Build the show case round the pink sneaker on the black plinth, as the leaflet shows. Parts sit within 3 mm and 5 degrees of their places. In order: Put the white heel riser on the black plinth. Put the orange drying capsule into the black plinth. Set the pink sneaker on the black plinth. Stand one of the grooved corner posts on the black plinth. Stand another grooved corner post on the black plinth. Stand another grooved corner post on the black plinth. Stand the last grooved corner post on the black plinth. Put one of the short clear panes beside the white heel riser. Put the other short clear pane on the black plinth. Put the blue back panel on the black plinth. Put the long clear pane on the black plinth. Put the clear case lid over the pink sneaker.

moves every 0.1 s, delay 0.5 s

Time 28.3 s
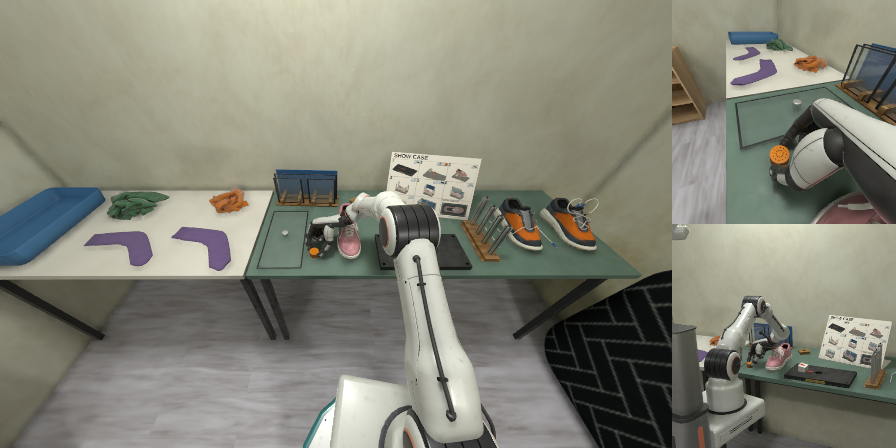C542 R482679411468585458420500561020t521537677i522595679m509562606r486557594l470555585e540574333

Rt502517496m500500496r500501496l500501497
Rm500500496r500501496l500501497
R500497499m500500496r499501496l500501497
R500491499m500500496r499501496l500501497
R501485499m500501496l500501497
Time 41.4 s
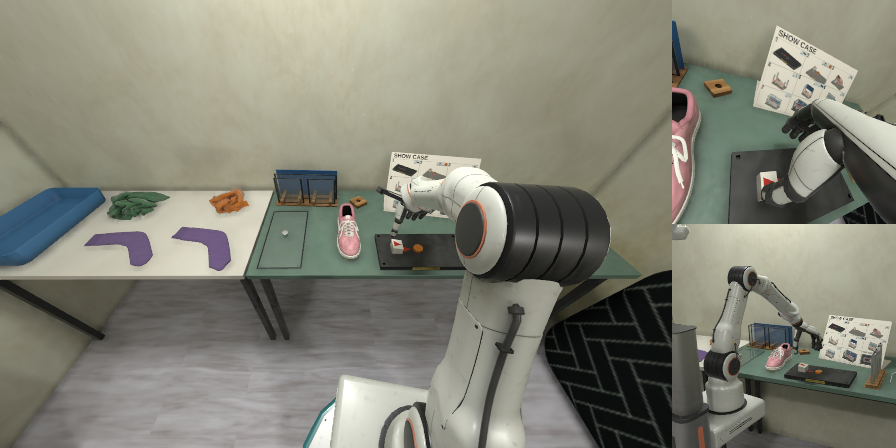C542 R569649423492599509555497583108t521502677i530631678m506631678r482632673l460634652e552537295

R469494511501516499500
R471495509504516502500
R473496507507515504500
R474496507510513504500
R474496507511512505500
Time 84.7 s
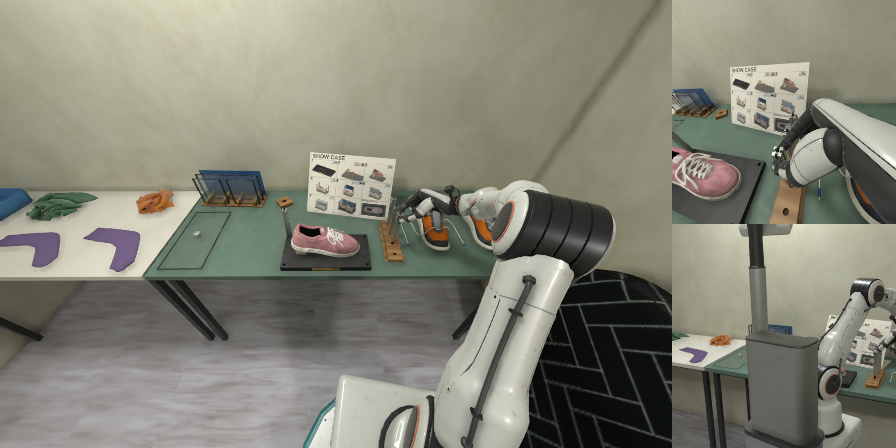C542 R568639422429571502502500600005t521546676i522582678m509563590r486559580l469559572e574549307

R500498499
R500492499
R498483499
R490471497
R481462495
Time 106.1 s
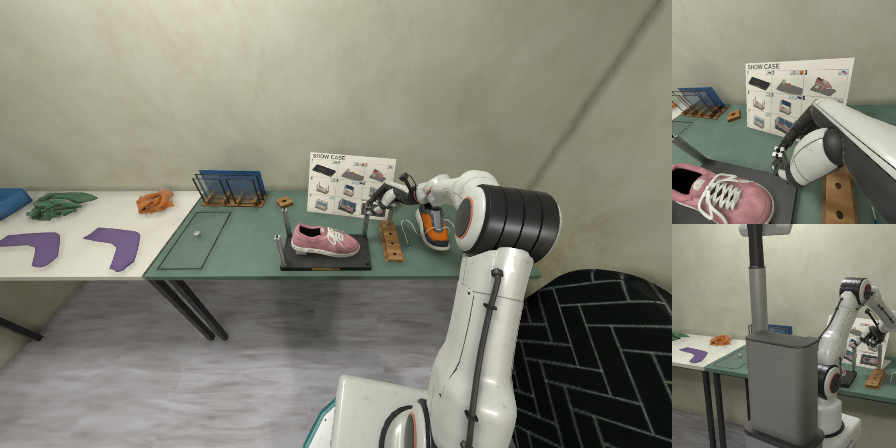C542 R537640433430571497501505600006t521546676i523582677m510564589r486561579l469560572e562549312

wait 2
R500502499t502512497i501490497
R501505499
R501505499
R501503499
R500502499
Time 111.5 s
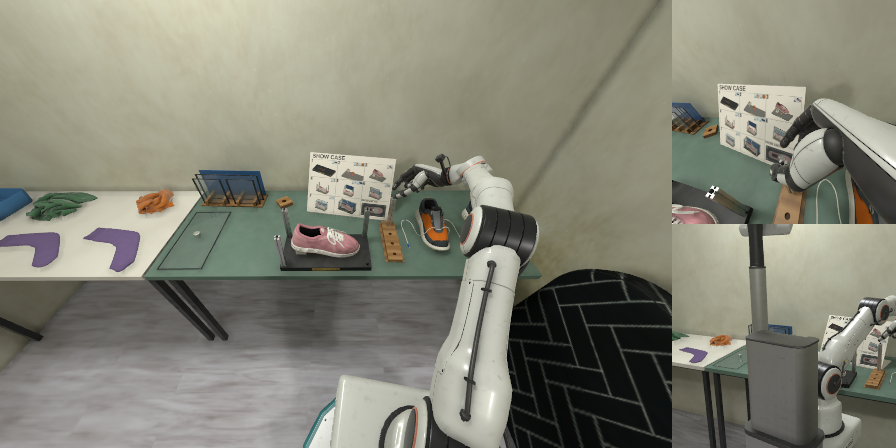C542 R569631452429571501502500600020t522537677i522596678m509561606r486557594l470555584e577569325

R499520498501500501500
R500520498
R500518498
R500513499
R500508499
R500502499
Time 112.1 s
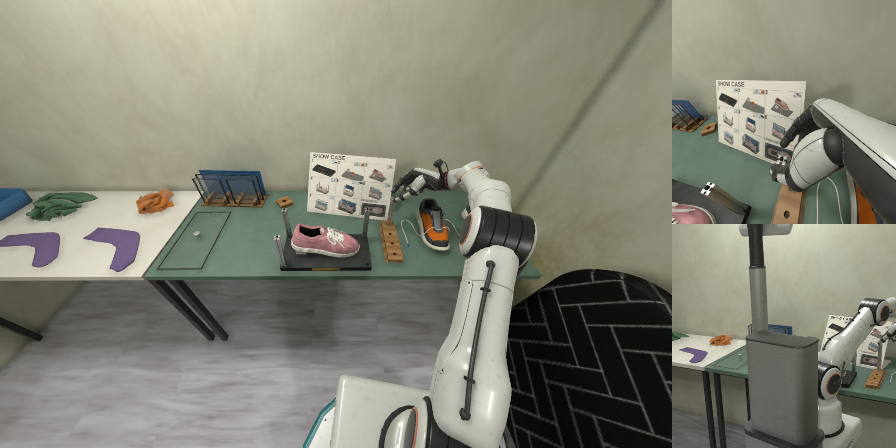C542 R569637452429571501501500600020t522537677i522596678m509561606r486557594l470555584e577570326

hold
hold
Rt500503500i500498500
Rt500505500i500496500
hold
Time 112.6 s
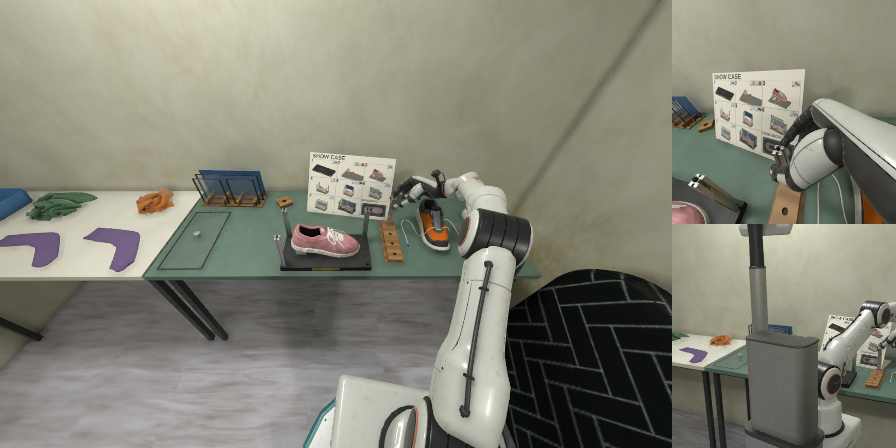C542 R569644452429570501501500600020t522537677i522596678m509561606r486557594l470555584e578573327

Rt500504500i500496500
Rt500504500i500496500
Rt500504500i500496500
Rt500504500i500495500
Rt499504500i500495500
Rt499504500i500495500
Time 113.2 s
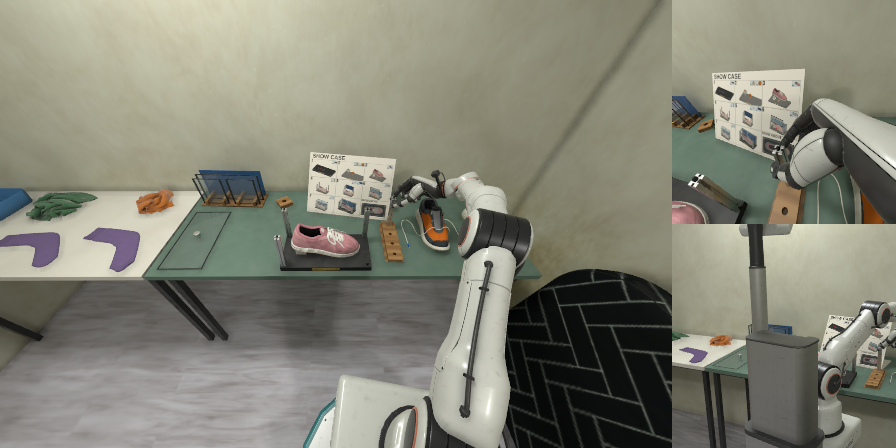C542 R569644452429570501501500600013t522542677i522592678m509561606r486557594l470555584e578573327

Rt500501499i500498499
Rt501506498i501494498m500500498r500500498l500500498
Rt501511497i502490497m500499495r500500496l500500496
Rt501512497i502489497r500500496l501501496
Rt501512497i501489497m500500495r500500496l501501496
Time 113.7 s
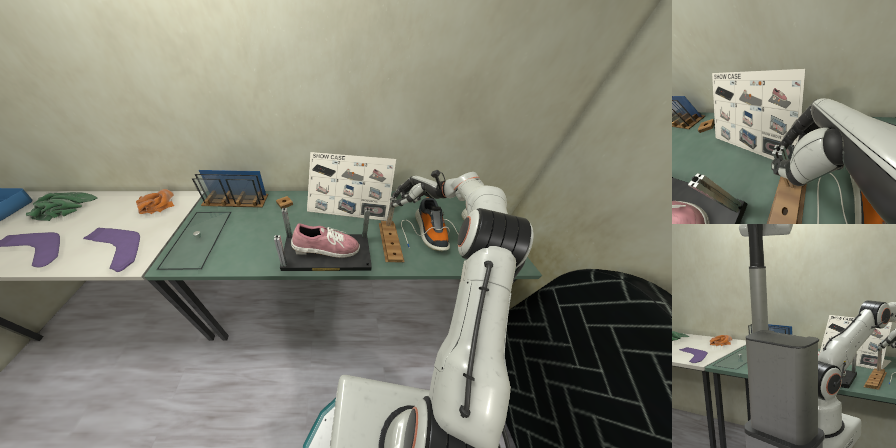C542 R569644452429570501501500600005t522547677i522586678m509561606r486557594l470555584e578573327

Ri501488496m500500495r500500496l501501496
Rm500500495r500501496
Rm500500496r500501496l500501497
Rm500500496r500501496l500501497
R500494499m500500496r499501496l500501497
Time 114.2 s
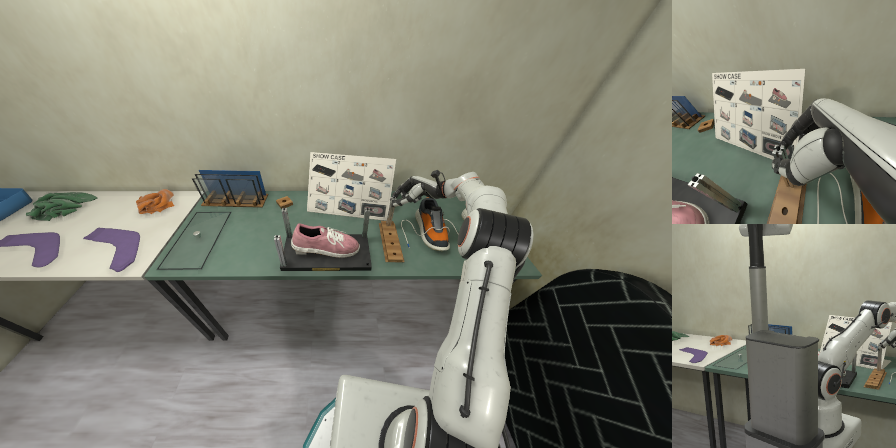C542 R569644452429570501501500600003t522549676i523585678m509561601r486557589l470556580e578573327

R500489499m500500496r499501497l500501497
R500484499
R499484499m500502498r500502498l500501499
R499487499
R500491499
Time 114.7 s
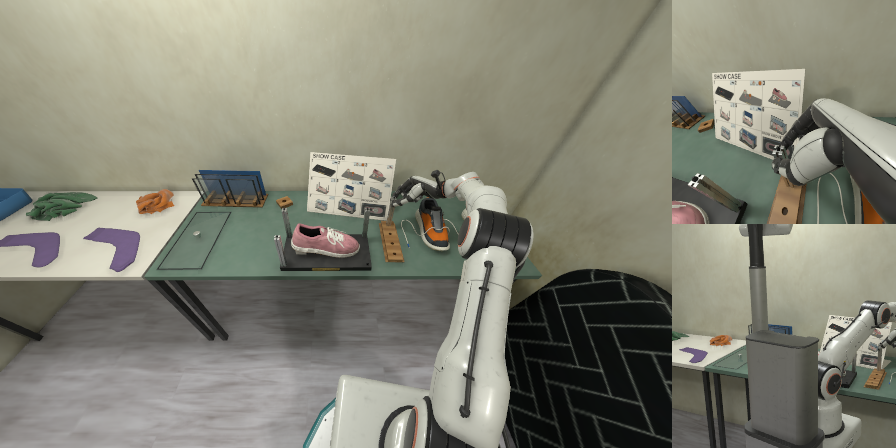C542 R569644452429570501501500600003t521549676i522584678m509562594r486558583l470558575e578573327

Rm500501499r499502499
hold
hold
R499492497
R497485494
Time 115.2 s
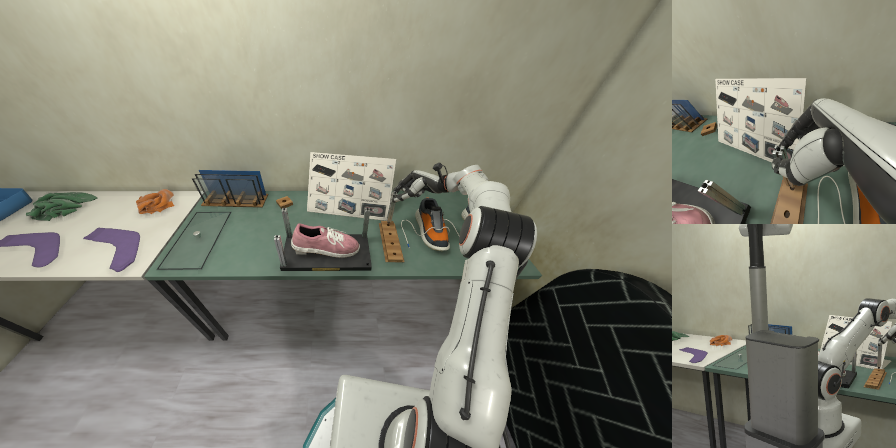C542 R568637452429570501501500600004t521549676i522584678m510563590r486560580l469559572e577571326

R491480483
R485481471
R480483461
R477488455
R475492452
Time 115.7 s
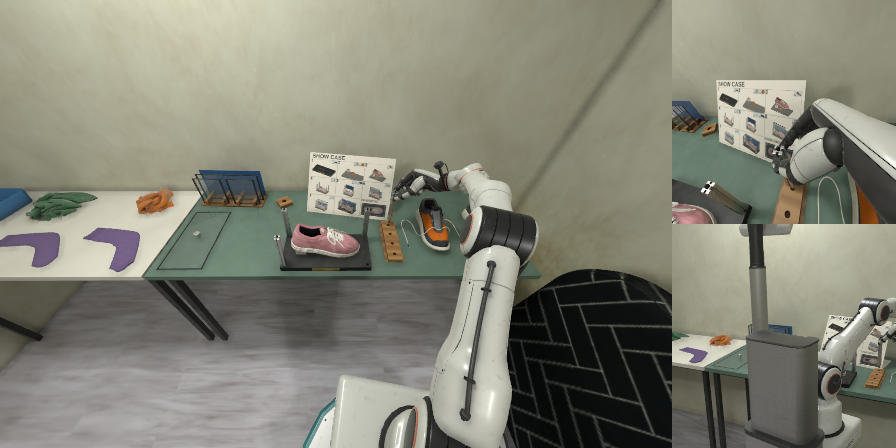C542 R568635451429570501502500600004t521549676i522584678m510564589r485561579l469559572e577570325

R475495452499499499500
R475498451
R475499451499499500500
R475501451
R476504452t503512497i502489497
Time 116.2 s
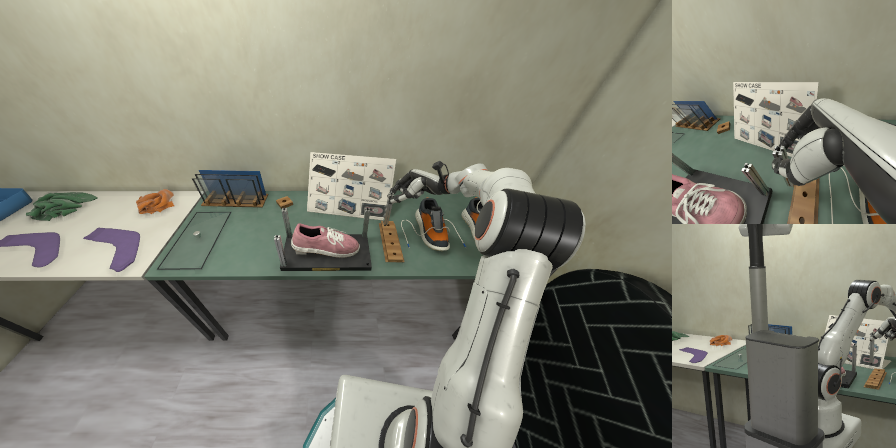C542 R559627434429570503503499600004t521549676i522584678m510564589r485561579l469559572e570551311

R477509456
R480513462498499500500
R486517473
R493519484
R498517493
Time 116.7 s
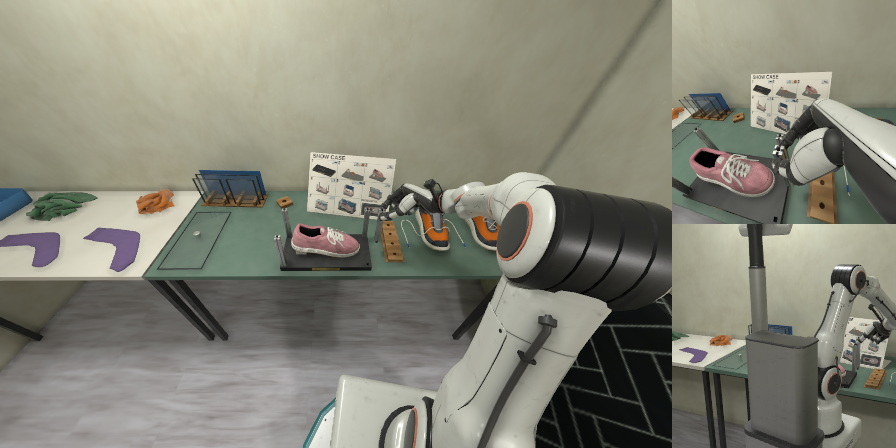C542 R545627408429571504504498600004t521549676i522584678m510564589r485561579l469559572e561536290

R500511498
R500504499
hold
R500499499
hold
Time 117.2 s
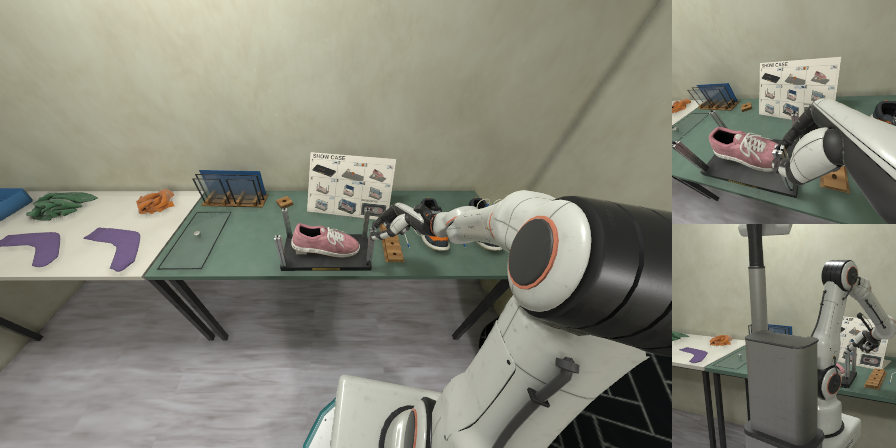C542 R538635393429571503503499600004t522549677i523585678m510564589r485561579l469559572e556532280

hold
hold
R500501500
R500502502
R500503502t501512496
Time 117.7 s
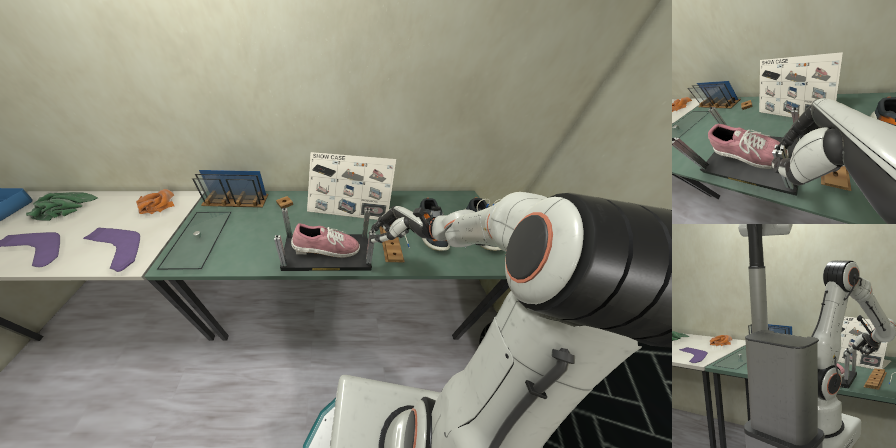C542 R538637393429571502503500600004t522549677i523585678m510564589r485561579l469559572e557532282

R501503501
R501503500
R500503500
R500504499
R500504499
hold
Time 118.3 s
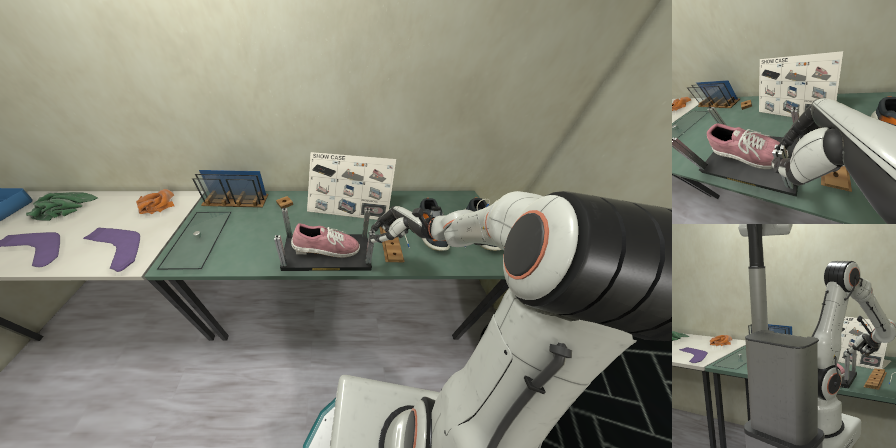C542 R537638394429571502503500600004t522549676i523585678m510564589r485561579l469559572e557533283

hold
hold
R501501497
R501504495
R500505496
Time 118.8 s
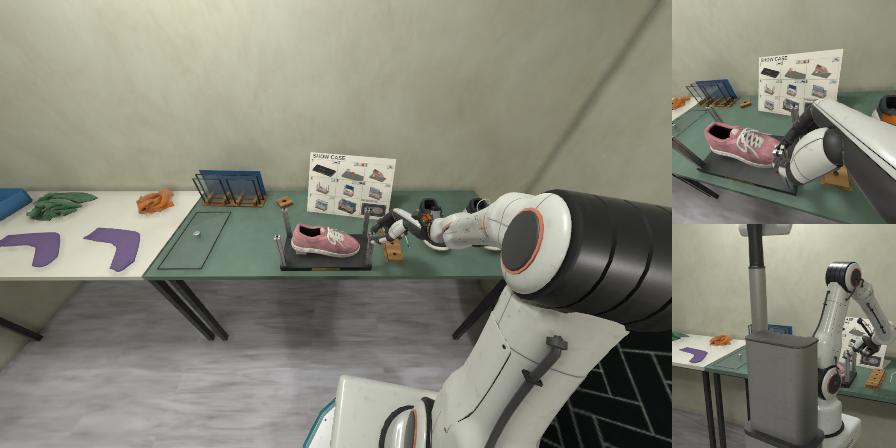C542 R538641394429571502503500600004t522549676i523585678m510564589r485561579l469559572e558534285

R500504498
hold
hold
hold
Rt501508498i501491497
